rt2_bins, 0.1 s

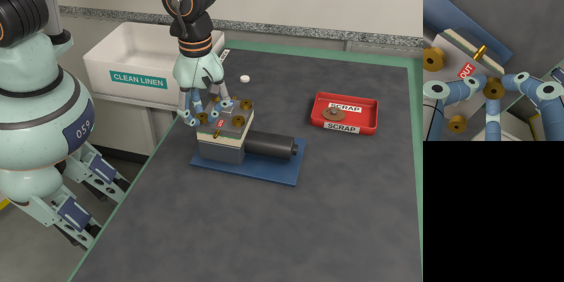R 409 -82 134, 0 0 -100, -100 -5 0, 20, tips 0 -17 146, 15 10 146, -16 9 146. Base. Camera 595 -674 603, -21 73 -66, 97 23 -6

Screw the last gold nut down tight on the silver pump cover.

0 128 129 128 128 128 169 213 128 126 128 130 128 128 127 129 128 128 128 128
